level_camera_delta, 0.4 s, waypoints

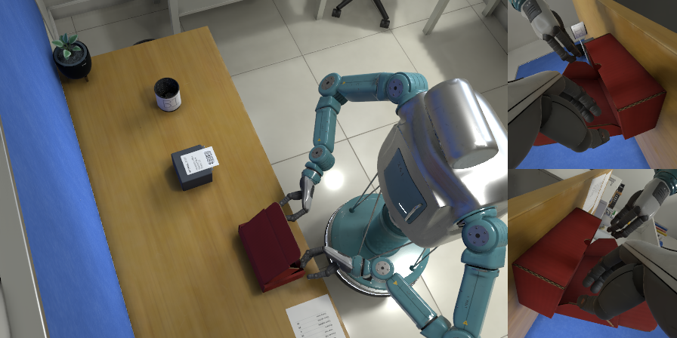R 175 1493 551, -89 31 -34, 34 -6 -94, 14, tips 15 33 123, 21 61 125, 4 62 125. L 254 1490 361, -83 37 -41, 47 10 -88, 23, tips 15 -28 124, 21 -65 125, 4 -66 125. Base. Camera 1600, 5 90 42, 100 -6 0

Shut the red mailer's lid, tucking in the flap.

R541478497480510477509t500495501i500505501m500504501 L510485455549454469513t500508500i500491500m500492500
